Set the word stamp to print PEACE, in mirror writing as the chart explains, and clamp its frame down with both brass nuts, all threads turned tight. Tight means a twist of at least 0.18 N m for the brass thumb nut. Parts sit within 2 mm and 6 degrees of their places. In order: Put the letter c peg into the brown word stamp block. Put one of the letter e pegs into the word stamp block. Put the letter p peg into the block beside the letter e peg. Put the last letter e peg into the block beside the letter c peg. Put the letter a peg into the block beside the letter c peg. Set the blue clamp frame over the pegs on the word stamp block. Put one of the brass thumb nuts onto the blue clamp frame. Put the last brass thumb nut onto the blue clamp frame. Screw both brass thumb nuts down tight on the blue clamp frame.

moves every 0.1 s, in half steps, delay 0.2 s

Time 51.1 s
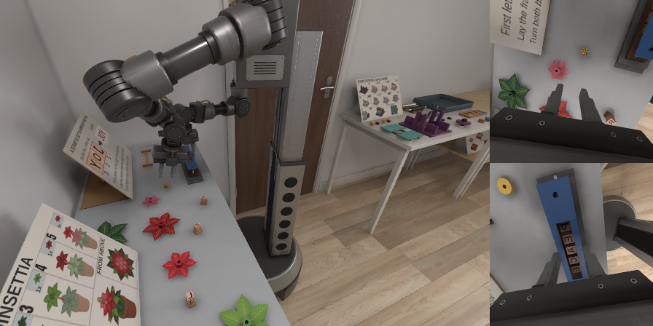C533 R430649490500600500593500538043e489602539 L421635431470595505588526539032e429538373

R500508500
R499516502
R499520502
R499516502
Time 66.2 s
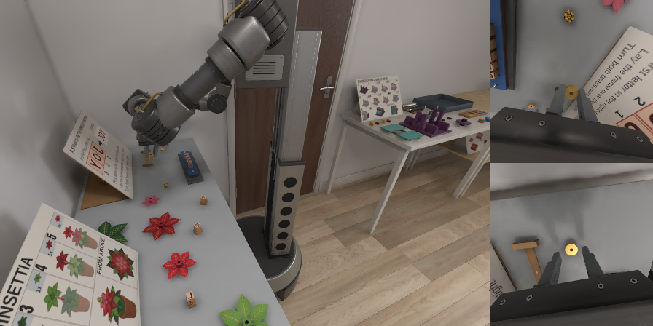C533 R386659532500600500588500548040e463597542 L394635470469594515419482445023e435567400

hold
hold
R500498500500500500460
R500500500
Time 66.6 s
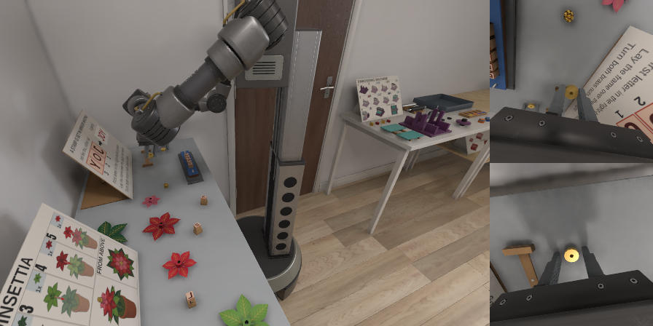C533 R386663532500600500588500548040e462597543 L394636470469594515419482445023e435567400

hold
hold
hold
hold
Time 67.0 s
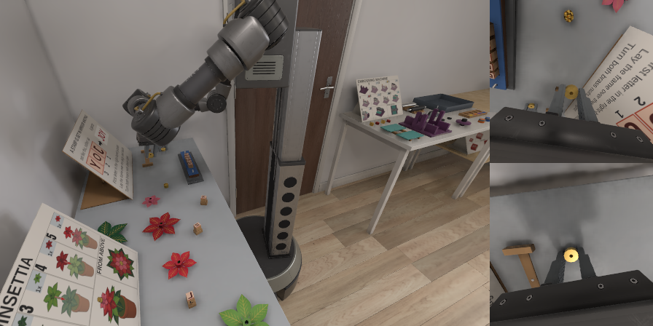C533 R386663532500600500588500548023e462597543 L394636470469594515419482445023e435567400

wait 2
R500468500 L527490502498502495500e493494506
R503438499500496500500 L557480502493504489500e481480510
R521420489499468502500 L588478503490506486500e468462516
R544424478499438502500 L606486501489508483500e462452522
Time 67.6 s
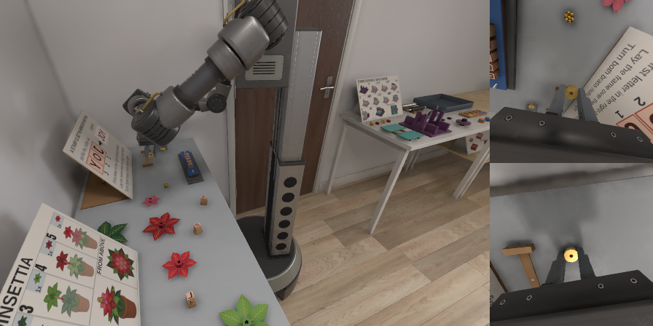C533 R386662532500600500588500548023e462597543 L395635470470594515418482445023e435567400

R565436469501414503500 L616502503488508481500e462454528
R580454462502406501500 L617518501489508479500e469462538
R591472457502402501500 L613538499488508476500e475470544
R591482455501402498500e578508463 L603550500488508476500e482478549
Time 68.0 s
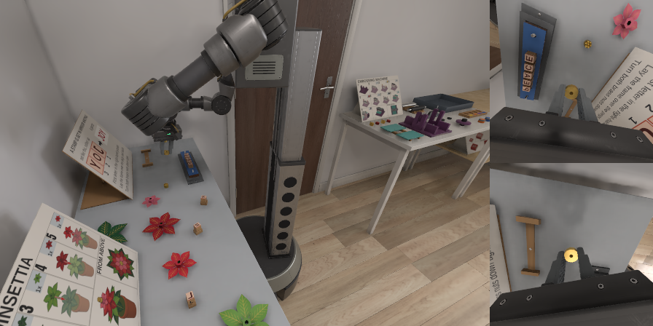C533 R393647528498600500566502575023e470599539 L414633470480597510414487450023e429559404

R594494454501402496500e578504467 L581554500489508479500e490488545
R591504457501406496500e574502474 L556548499491506484500e495494537
R576516462501418496500e560500482 L532534499493504489500e497496525
R555522473501438498500e541500492 L513518499e496494516
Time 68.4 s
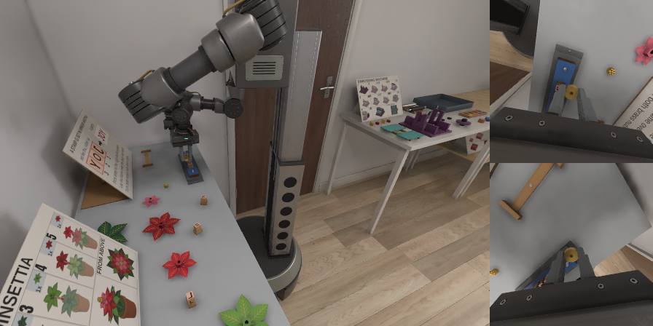C533 R410642520498600500506500600023e485601532 L434641470494600503411496455023e425555412

R530518483501462498500 L504508500e496494505
R515512493501480498500 L500504500501500498500
hold
R502502501
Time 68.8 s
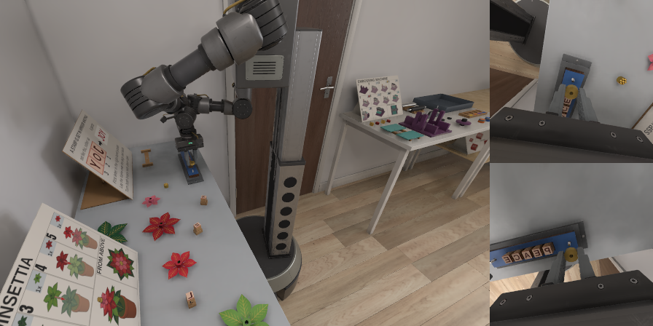C533 R422646514500600500461500592023e495601531 L438646470499600500410499457023e424554416

R500500500 L500498500
hold
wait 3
R493512497 L503512491
R485524494 L504524484
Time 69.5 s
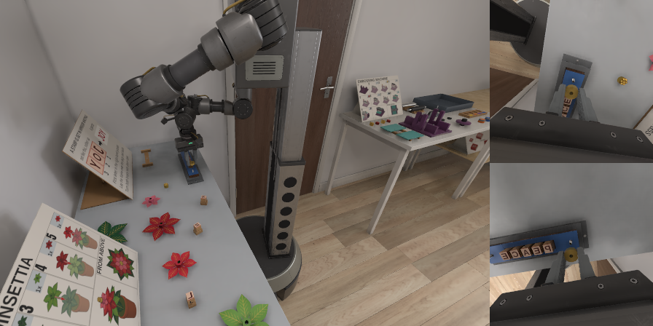C533 R423647514500600501458500591023e495601531 L438646470500600500410500457023e424554416

R487528495 L503528486
R494522498 L500522494
R500518500 L501518498
R500514500 L502514501
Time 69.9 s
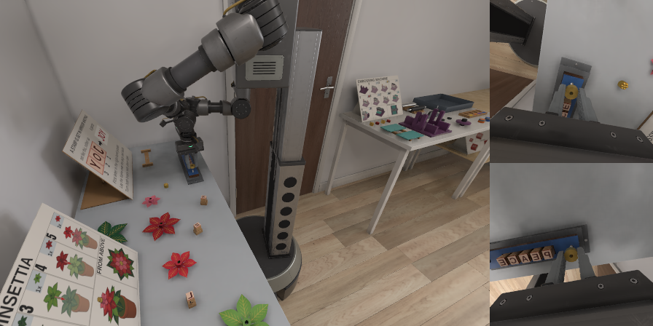C533 R421650513500600501458499591023e492602533 L438650468500600500410500457023e426556414

R500508500 L502508501
hold
hold
R500506500 L501506498
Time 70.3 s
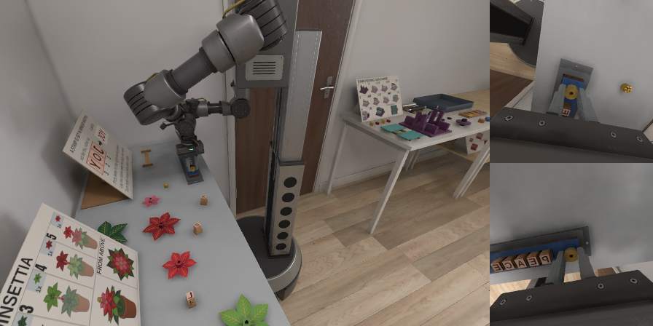C533 R421653513500600501458500591023e491602535 L439653468500600500410500457023e427558414

R502512501500508500500 L501512498500508500500
R500510500500548500500 L500510500500550500500
R500506500497596501500 L500504500500596500500e484474520
R500506500498626499500 L500504500500626500500
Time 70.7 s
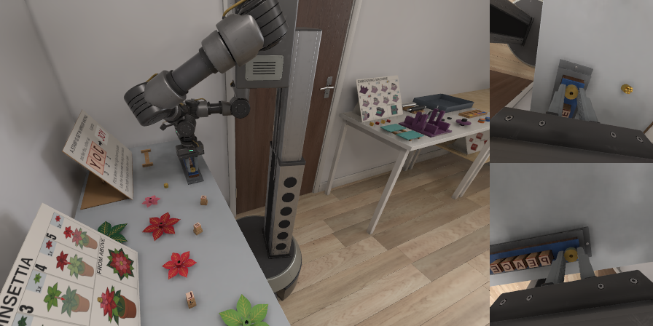C533 R421654513500600501460499592023e491602536 L438654468500600500409500458023e427559414

R500506500500632500500 L500504500500632500500
R500506500500632500500 L500504500500632500500
R500506500500632500500 L497504501500634500500e489478524
R500506500500632500500 L497504501500634500500e496492511
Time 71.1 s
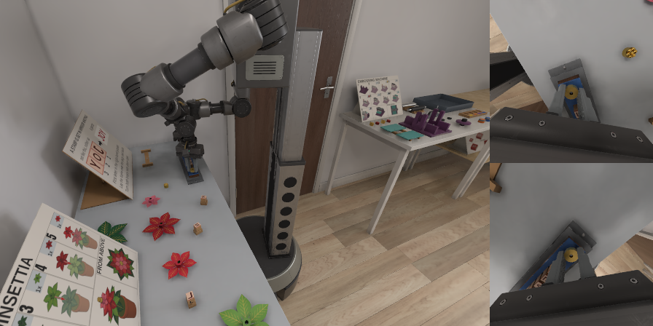C533 R421654513500600500532500595023e492602540 L438654468500600500405500530023e424553417

R500506500500634500500 L497504501500634500500e501502503
R500506500500634500500 L499504502500634500500e500502504
R499506502498634499500 L499504502500634500500e500500504
R499506502498632499500 L499504502500632500500e502502501
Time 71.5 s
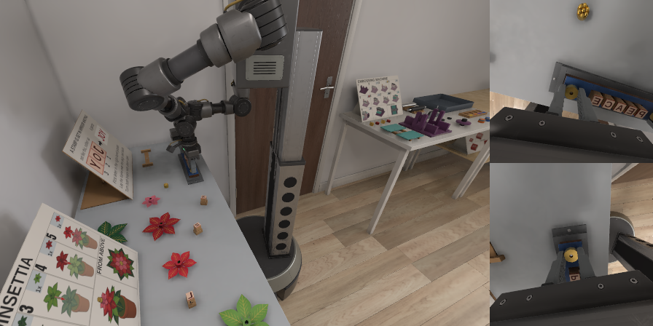C533 R421654513500600500594500535023e491602544 L438654468500600500464500593023e422550420

R499506502500634500500 L499504502500632500500e501502503
R499506502500634500500 L499504502502634501500e499498504
R499506502500634500500 L499504502500634500500e499500502
R499506502500632500500 L499504502500634500500e503508497
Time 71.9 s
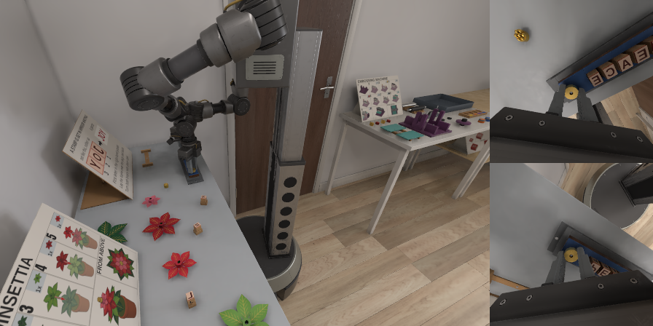C533 R420654513500600500586500449023e489602548 L438654468500600500550500586023e422550420

R501506503500628500500 L499504502500628500500e503504499
R501506503500604500500 L501504503500604500500e503506497
R502506501500574500510 L501504503500574500510
R502506501500538500508 L499504502501538498508
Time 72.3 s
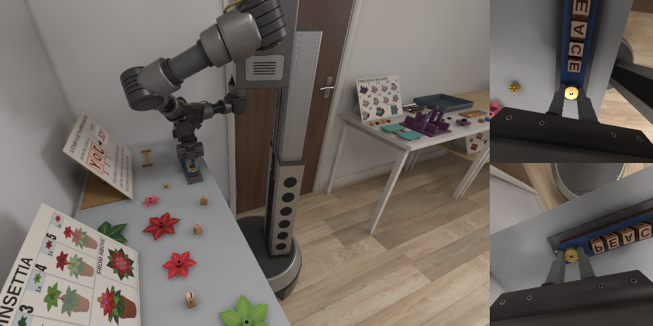C533 R420654513500600500515500401023e485602551 L438654468500600500599500515023e422550421

R500504500500516500500 L499504502500516500500
R500500500
R500500500500492500500 L503498499500492500500
R500500500500450500500 L501498498500450500500
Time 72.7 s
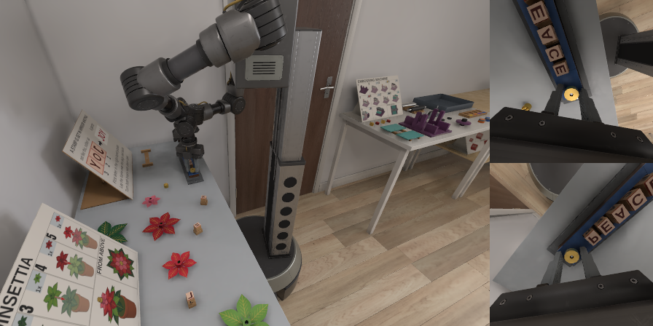C533 R420655513500600500480500402032e484602551 L438655469500600500598500482031e422550421

R501498498500404500500 L500500500500404500500
R501498498500374500500 L498502499500374500500
R501498498500368500500 L500500500500368500500
R500500500500368500500 L500500500500368500500
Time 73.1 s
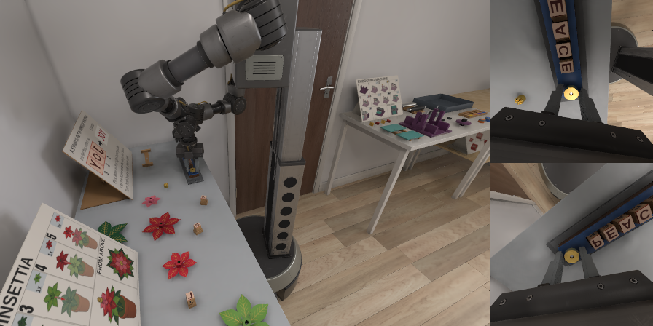C533 R420655513500600500511500401031e485602550 L438654468500600500599500512031e423552419

R500500500500368500500 L500500500500368500500
R500498500500368500500 L500500500499368502500
R503498499500368500500 L499500497499368502500e523530485
R500498500500370500500 L501500498500368500500e512516492
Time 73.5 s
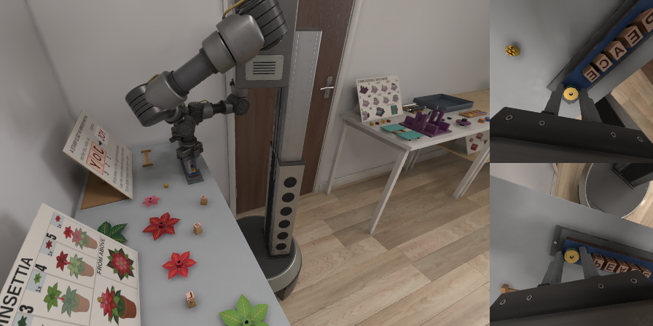C533 R420655513500600500585500447031e489602547 L438654468501600500553500585031e428560414

R500500500500370500500 L501500498500368500500e501502498
R500500500500370500500 L500500500500370500500e502502501
R502500501500368500500 L500498500500368500500e502502501
R502498501500370500500e503500486 L500500500500370500500e497498501
